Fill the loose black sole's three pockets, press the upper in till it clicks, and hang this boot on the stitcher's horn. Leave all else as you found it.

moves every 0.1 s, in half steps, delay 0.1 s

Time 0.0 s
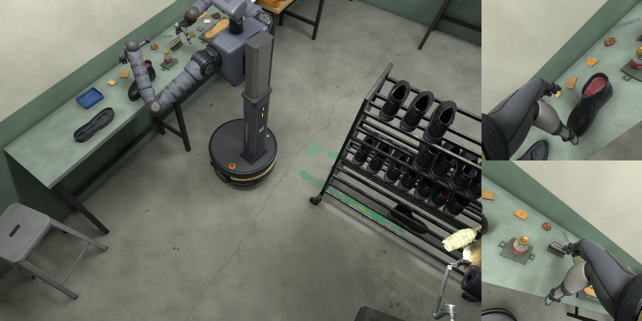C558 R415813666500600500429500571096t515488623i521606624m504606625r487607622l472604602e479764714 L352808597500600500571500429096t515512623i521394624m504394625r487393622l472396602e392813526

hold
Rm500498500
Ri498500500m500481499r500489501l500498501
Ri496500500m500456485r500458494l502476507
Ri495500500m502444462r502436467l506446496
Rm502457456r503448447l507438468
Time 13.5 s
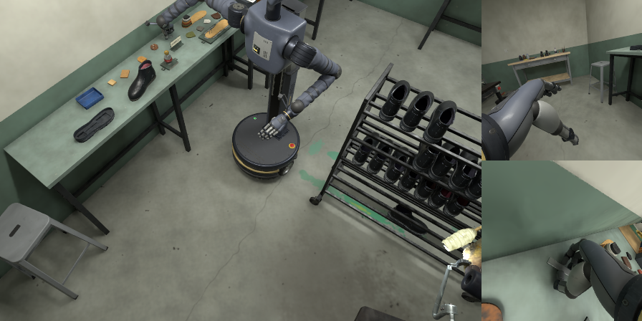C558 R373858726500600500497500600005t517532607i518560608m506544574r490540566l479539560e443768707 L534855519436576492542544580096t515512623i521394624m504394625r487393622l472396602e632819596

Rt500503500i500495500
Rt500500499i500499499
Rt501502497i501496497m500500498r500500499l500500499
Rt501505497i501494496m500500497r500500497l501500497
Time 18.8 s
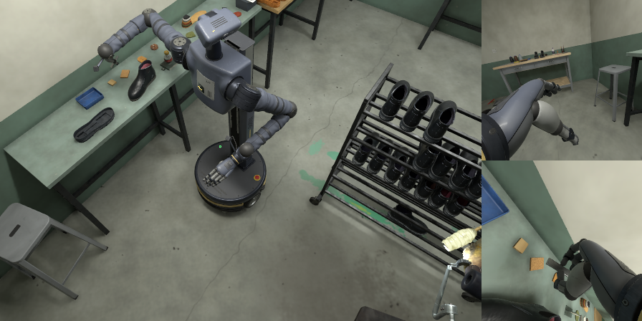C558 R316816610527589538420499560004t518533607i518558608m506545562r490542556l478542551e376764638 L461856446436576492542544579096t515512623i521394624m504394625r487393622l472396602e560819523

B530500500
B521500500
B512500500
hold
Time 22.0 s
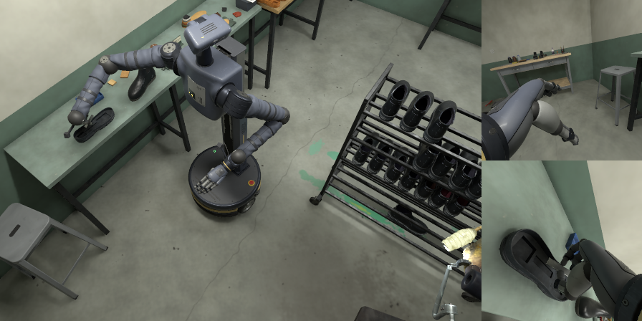C558 R295842526526589537420499559004t518533607i518558608m506545562r490542556l478542551e337775562 L454856439436576492542544579096t515512623i521394624m504394625r487393622l472396602e553819515

R500500500t499505496i501495498r500501500
hold
hold
R499502496
R495508491502502500500
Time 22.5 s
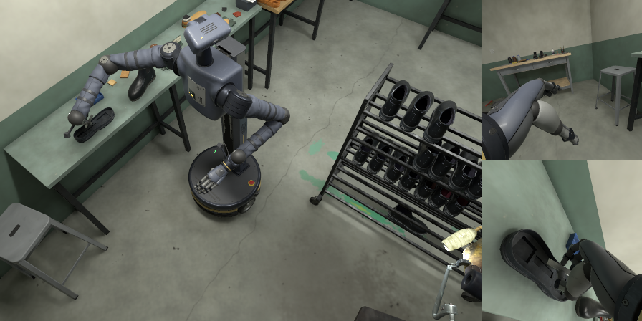C558 R295842526526589537420499559004t517533606i518559609m506545562r490543556l478542551e337775562 L454856439436576492542544579096t515512623i521394624m504394625r487393622l472396602e553819515

R495520491
R499530496
R500526500500500502500
R500516500
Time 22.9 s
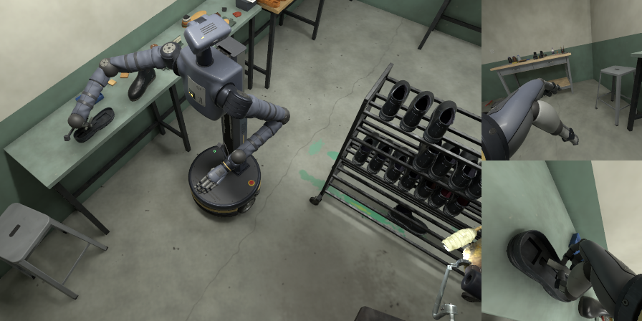C558 R294846524526589538420498560003t517534606i518559609m506545562r490543556l478542551e337777559 L454856439436576492542544579096t515512623i521394624m504394625r487393622l472396602e553819515

R500508500
R500504500
hold
hold
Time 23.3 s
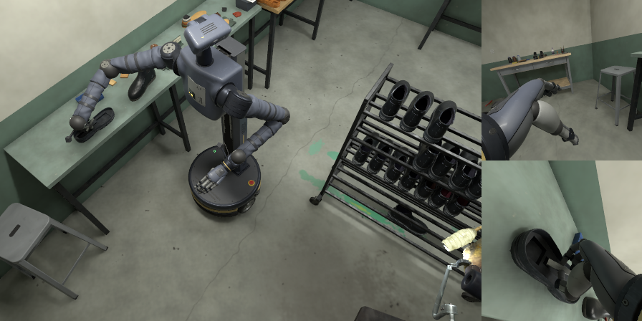C558 R294849524526589537420498560003t517534606i518559609m506545562r490543556l478542551e338779558 L454855439436576492542544579096t515512623i521394624m504394625r487393622l472396602e553819515

hold
R500498500500504500500
R500498498502506502500
R500500498502506502500t501503498i501494496
R500502498502508502500
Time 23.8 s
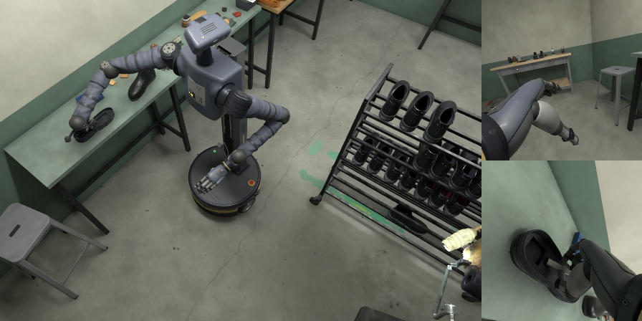C558 R294848524526589537422497562003t517534606i518559609m506545562r490543556l478542551e338779557 L454855439436576492542544579096t515512623i521394624m504394625r487393622l472396602e553819515

R498506500502506502500
R498508498
R498506498
R499502496
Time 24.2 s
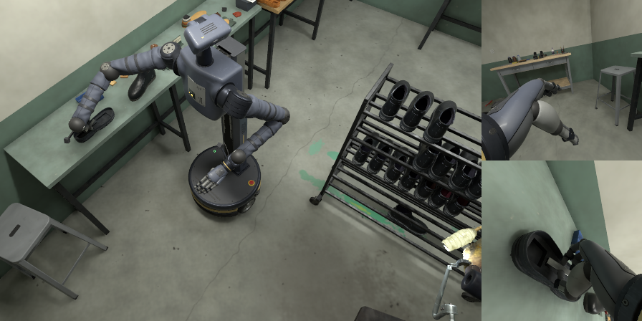C558 R293850524526589537424495565004t518533606i518559608m506545562r490543556l478542551e338780555 L454855439436576492542544579096t515512623i521394624m504394625r487393622l472396602e553819515

hold
R498500498
hold
hold
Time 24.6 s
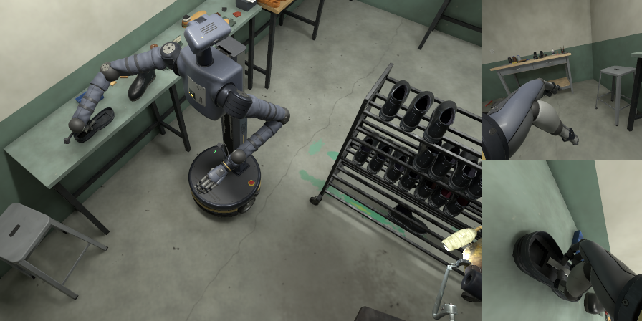C558 R293850523526589537424495565004t518533606i518559608m506545562r490543556l478542551e338780555 L454855439436576492542544579096t515512623i521394624m504394625r487393622l472396602e553819515

hold
R500498502500496498500
R501494504501494496500
R503492505501492494500
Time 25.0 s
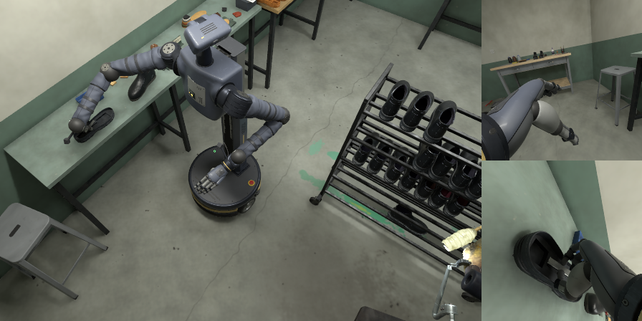C558 R293850523526589537423496564004t518533606i518559608m506545562r490543556l478542551e338780555 L454856439436576492542544579096t515512623i521394624m504394625r487393622l472396602e553819515

R504494503501492496500
R502496502500496498500
R502498502500498498500
hold
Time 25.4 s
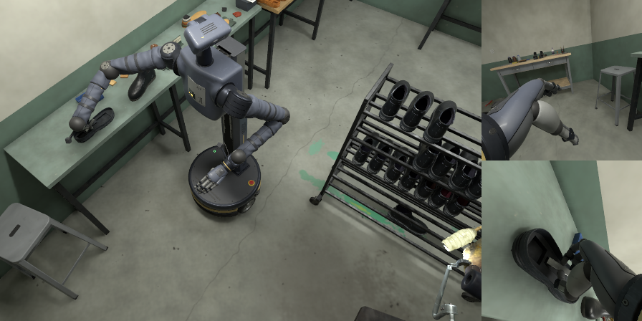C558 R294849524527588539420498560004t518533606i518559608m506545562r490543556l478542551e338779557 L454855439436576492542544579096t515512623i521394624m504394625r487393622l472396602e553819515

hold
hold
R498500498500502500500
R498502498498502502500
R498506498
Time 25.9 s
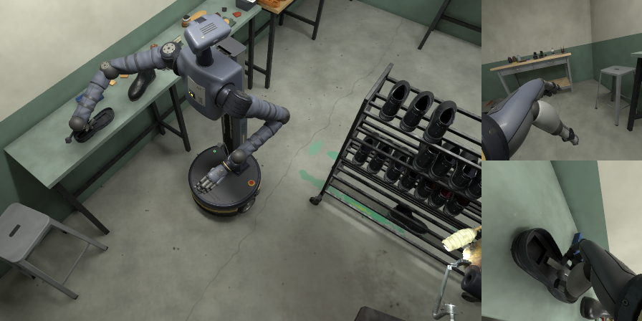C558 R294849524527588539420498560004t518533606i518559608m506545562r490543556l478542551e338779557 L454855439436576492542544579096t515512623i521394624m504394625r487393622l472396602e553819515

R498508500
R498506498
R499502496
hold
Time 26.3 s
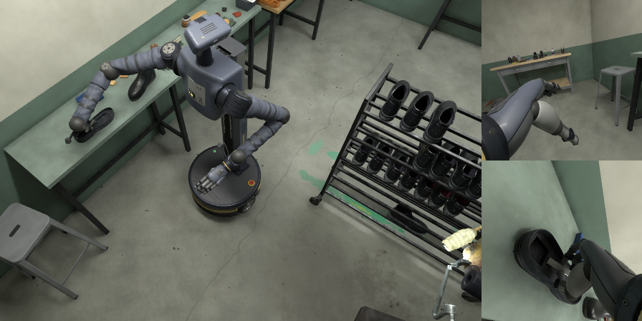C558 R293850524527588538420498560004t518533606i518559608m506545562r490543556l478542551e338780556 L454855439436576492542544579096t515512623i521394624m504394625r487393622l472396602e553819515

hold
hold
hold
Rt500503499i501495498
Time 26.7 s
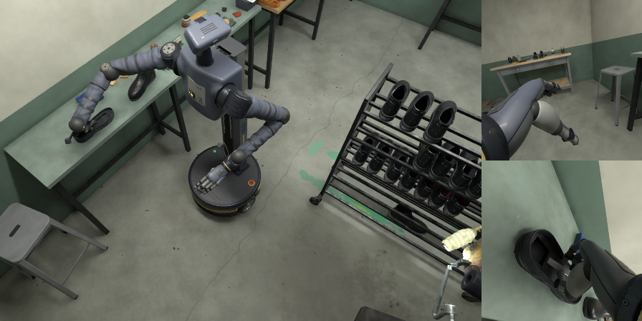C558 R293850523527588538420498560004t518533606i518559608m506545562r490543556l478542551e338780556 L454855439436576492542544579096t515512623i521394624m504394625r487393622l472396602e553819515

R500500498t500501499i500498499
Rt500499500i500501500
R500500500t500498500i500503500
Rt500497500
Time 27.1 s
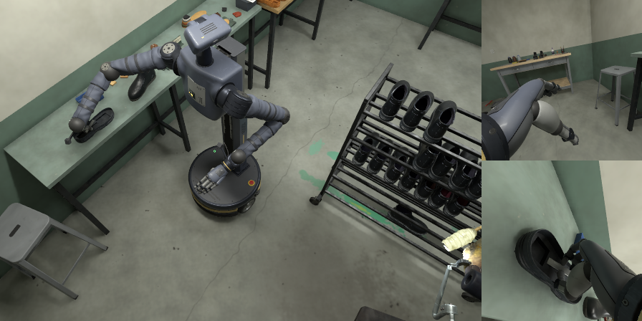C558 R293850523527588538420498560004t518533606i518559608m506545562r490543556l478542551e338780556 L454856439436576492542544579096t515512623i521394624m504394625r487393622l472396602e553819515

Rt500499500
Ri499502500
R498498500
R498496498
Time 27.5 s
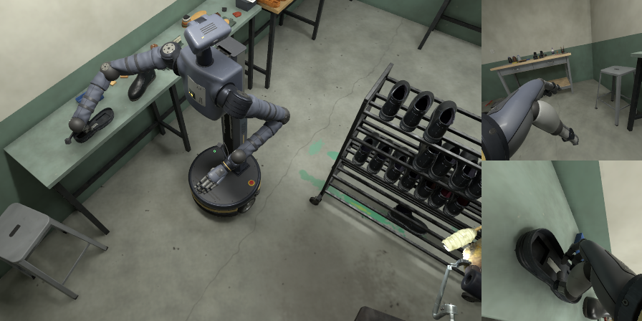C558 R293850523527588538420498560007t518531606i518562608m506545562r490543556l478542551e338780556 L454855439436576492542544579096t515512623i521394624m504394625r487393622l472396602e553819515

Ri500501500m500500501r500500501l500500501
Rm500499505r500499502l501498503
Rm500499506r500498506l500499503
Rm500500506r500499504l501498505
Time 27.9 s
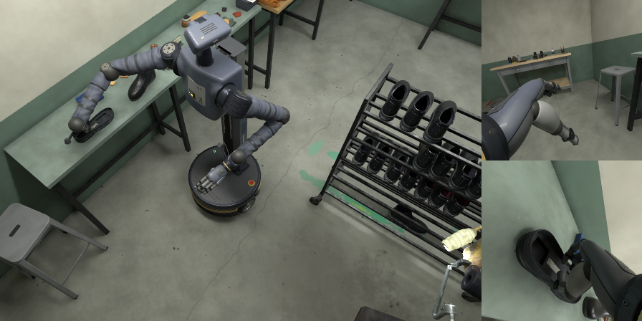C558 R293850523527588538420498560007t518531606i518563608m506544565r490542558l478541553e338780555 L454856439436576492542544579096t515512623i521394624m504394625r487393622l472396602e553819515

R500498500m500500506
R496490497m500500506r500500502l500500503
R495478493m500500502l500500502
R491458490500502500500m500500502r500500502l500500502
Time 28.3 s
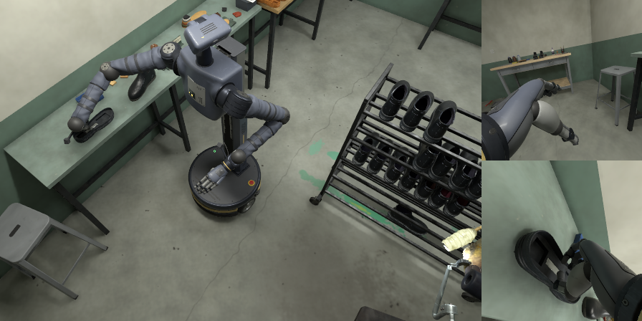C558 R292848522527588538420498560007t518531606i518563608m506544573r490541562l478540557e338780555 L454855439436576492542544579096t515512623i521394624m504394625r487393622l472396602e553819515

R492446499500504502500r500500502
R503458541495514505500r500500502e491472551
R518478588491522507500m500500501l500500501
R527492620490526509500r500499501
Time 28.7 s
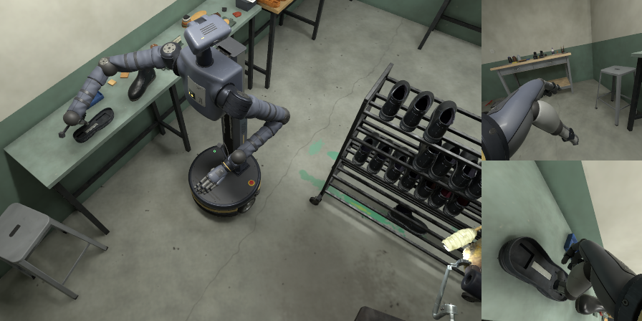C558 R293839530527591533426498568007t518531606i518563608m506544574r490541565l478539559e337774565 L454856439436576492542544579096t515512623i521394624m504394625r487393622l472396602e553819515

R529496627490528511500r500499501
R530498625490528511500
R532498623490528511500
R532500623492528511500
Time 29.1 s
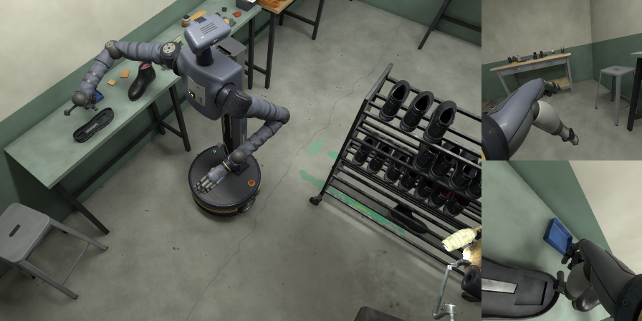C558 R298839553525594522440498580007t518531606i518563608m506543574r490540566l478539560e339773587 L454855439436576492542544579096t515512623i521394624m504394625r487393622l472396602e553819515

R532500625494528511500
R530502625494528513500
R532502623494528513500
R532502621494528513500
